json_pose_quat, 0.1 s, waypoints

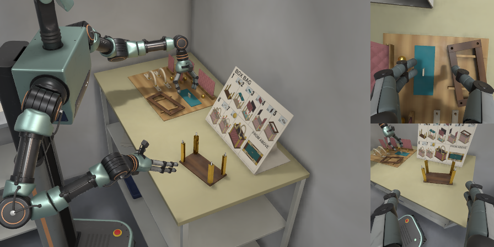R 412 -152 217, 50 71 -50, 82 -58 0, 126, tips 0 -75 146, 12 74 147, -12 74 147. L 501 517 85, 17 -31 -94, -86 -51 1, 69, tips 0 48 146, 12 -38 147, -12 -38 147. Base. Camera 537 -1245 1251, -2 78 -62, 100 3 1
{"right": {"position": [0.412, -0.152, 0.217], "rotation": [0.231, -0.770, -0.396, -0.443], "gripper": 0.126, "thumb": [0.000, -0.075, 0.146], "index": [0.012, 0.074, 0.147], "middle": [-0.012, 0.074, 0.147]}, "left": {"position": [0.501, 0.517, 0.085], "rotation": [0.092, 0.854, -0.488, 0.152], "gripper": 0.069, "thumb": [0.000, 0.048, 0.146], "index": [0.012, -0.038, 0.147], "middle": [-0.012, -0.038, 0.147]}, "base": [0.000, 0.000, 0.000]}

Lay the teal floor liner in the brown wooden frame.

{"left": {"position": [0.511, 0.550, 0.065], "rotation": [0.082, 0.853, -0.491, 0.154], "gripper": 0.043, "thumb": [0.000, 0.036, 0.146], "index": [0.012, -0.021, 0.147], "middle": [-0.012, -0.021, 0.147]}}
